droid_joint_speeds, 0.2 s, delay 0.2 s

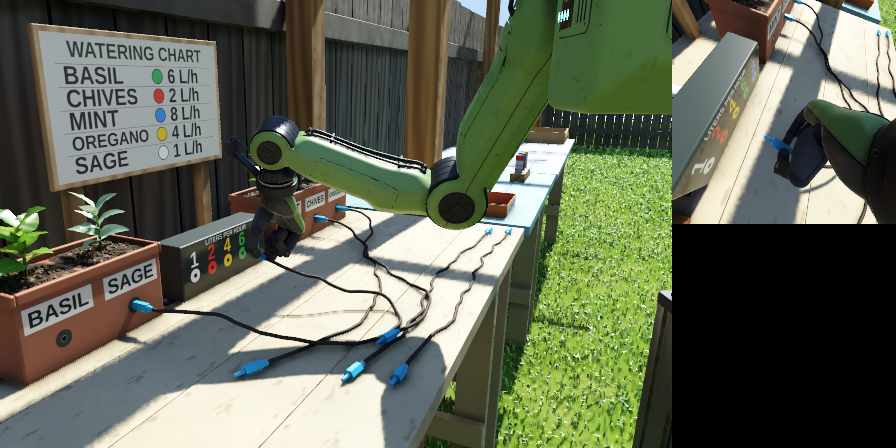R joints 15 19 96 -107 122, 499 -329 65, 39 22 -89, -44 -81 -39, 1, tips 18 35 106, 18 58 107, 6 46 62, -10 44 55. Torso joints 814. Base. Camera 308 523 370, 7 -96 -26, -100 -7 0

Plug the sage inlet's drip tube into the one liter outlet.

[0.12, -0.10, -0.35, 0.29, -0.16, 1.00, 0.005, 0.027, -0.014, 0.007, -0.020, -0.019, 0.000, 0.000, 0.000, 0.000, 0.000, 0.000, 0.000, 0.000, 0.000, 0.00]
